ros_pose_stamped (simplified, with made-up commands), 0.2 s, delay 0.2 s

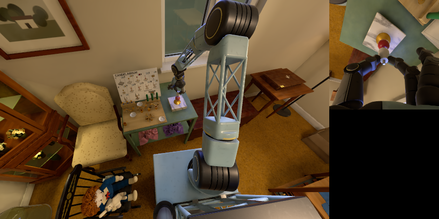R 741 -28 974, 13 -11 -99, 78 62 3, 15, tips 0 -20 175, 30 94 176, 0 18 178, -30 94 176. Base. Head -7 54. Camera 12 194 1741, 58 -7 -81, -13 -99 0
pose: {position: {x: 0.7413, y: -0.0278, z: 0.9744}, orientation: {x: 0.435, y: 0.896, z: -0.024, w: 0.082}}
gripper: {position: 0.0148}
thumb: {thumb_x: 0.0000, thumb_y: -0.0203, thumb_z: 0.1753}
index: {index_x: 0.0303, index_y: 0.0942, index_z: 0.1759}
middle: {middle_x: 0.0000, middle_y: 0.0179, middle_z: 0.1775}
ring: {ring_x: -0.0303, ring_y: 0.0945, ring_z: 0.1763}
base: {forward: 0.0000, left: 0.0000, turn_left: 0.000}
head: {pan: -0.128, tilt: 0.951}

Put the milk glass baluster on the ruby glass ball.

pose: {position: {x: 0.7417, y: -0.0279, z: 0.9503}, orientation: {x: 0.435, y: 0.896, z: -0.024, w: 0.083}}
gripper: {position: 0.0000}
thumb: {thumb_x: 0.0000, thumb_y: -0.0092, thumb_z: 0.1713}
index: {index_x: 0.0303, index_y: 0.0943, index_z: 0.1759}
middle: {middle_x: 0.0000, middle_y: 0.0009, middle_z: 0.1706}
ring: {ring_x: -0.0303, ring_y: 0.0940, ring_z: 0.1767}
